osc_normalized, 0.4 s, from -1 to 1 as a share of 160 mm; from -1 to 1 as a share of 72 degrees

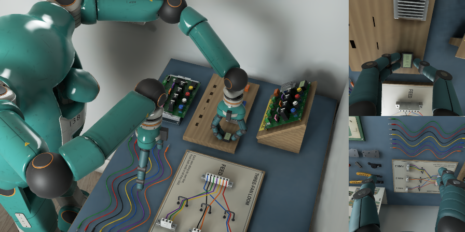R 401 -179 262, 0 0 -100, 0 100 0, 126, tips 0 -75 146, 12 74 147, -12 74 147. L 561 216 35, 0 0 -100, 100 -8 0, 27, tips 0 22 145, 12 -22 146, -12 -21 147. Base. Camera 654 -1151 1357, -14 72 -68, 97 24 5

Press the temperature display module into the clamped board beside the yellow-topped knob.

[0.000, 0.000, 0.000, 0.000, 0.000, 0.000, -1.00, 0.000, 0.000, 0.000, 0.000, 0.000, 0.000, 0.000, 0.000, 0.000, 0.000, 0.000, 0.000, 0.000, 0.000, 0.000, 0.90, 0.000, -0.045, -0.016, 0.000, 0.035, -0.011, 0.000, 0.031, -0.017, 0.000, 0.000, 0.000]
